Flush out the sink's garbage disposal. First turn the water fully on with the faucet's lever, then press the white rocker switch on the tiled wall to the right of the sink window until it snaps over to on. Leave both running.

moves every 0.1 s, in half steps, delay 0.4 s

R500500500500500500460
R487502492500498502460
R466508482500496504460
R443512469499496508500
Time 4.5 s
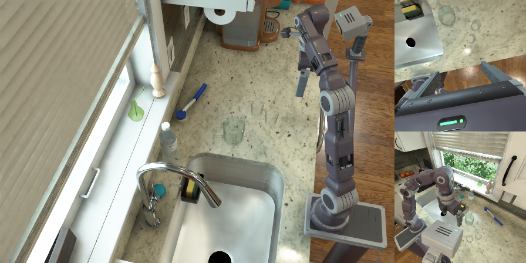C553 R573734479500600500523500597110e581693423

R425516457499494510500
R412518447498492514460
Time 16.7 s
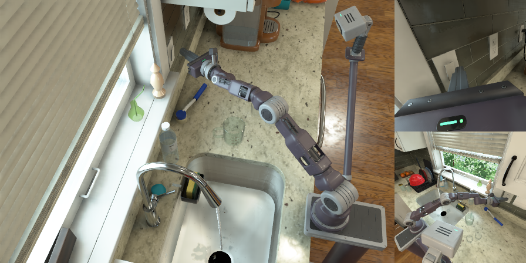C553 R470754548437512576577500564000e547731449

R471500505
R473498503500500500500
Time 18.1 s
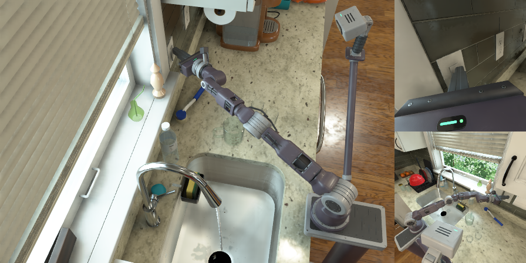C553 R462754550438513577578500563000e535747445

R538488434500496498540e581410497
R546486433500498498540e574422491
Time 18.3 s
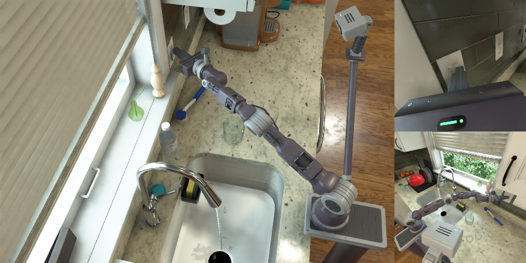C553 R464754549438512577578501563000e536743445

R548488435498498500540e562432483
R545490443498498500532
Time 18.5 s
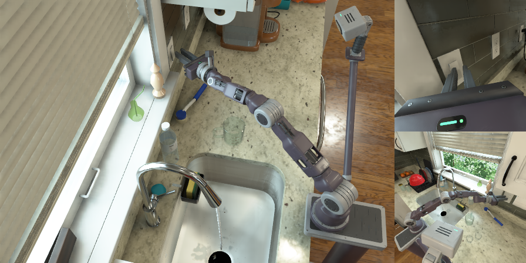C553 R468754544438512578578501562028e543732445

R533494460
R518498482500500500500
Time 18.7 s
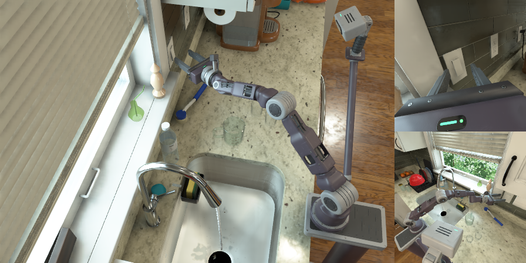C553 R471753539437512577578500563057e551722445

hold
hold
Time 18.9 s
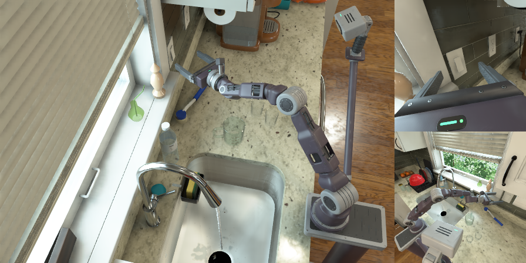C553 R477751531437512577577500564107e558715444

hold
hold
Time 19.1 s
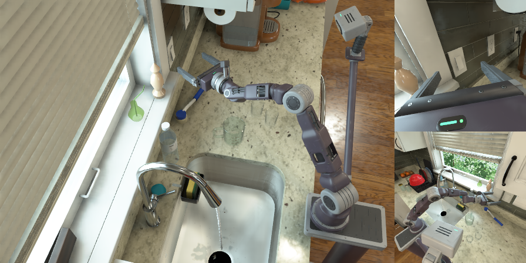C553 R480751527437512576577500564110e561711441

hold
hold
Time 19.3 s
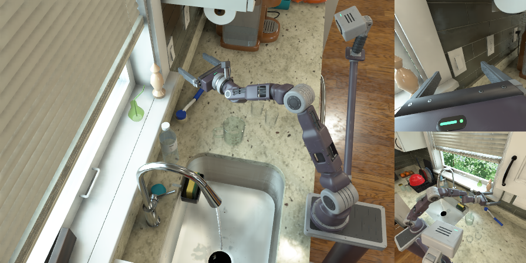C553 R480751527437512577577500564110e562710441

hold
hold
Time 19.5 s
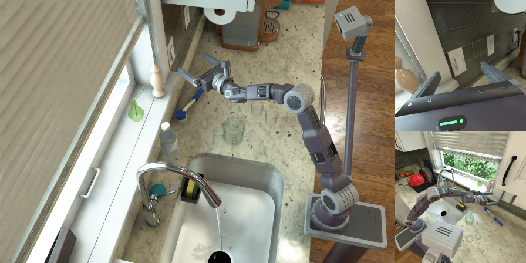C553 R480751527437512576577500564110e562710441

hold
hold
